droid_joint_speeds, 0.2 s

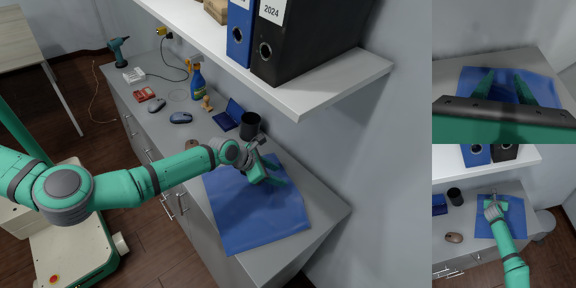R joints -32 74 -93 58 -131 38 40, 500 821 57, 28 68 -68, 92 -38 0, 56. Camera 794 354 779, -55 38 -74, 57 82 0

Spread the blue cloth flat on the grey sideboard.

[0.25, 0.01, 0.01, -0.05, 0.29, -0.08, -0.37, 0.61]
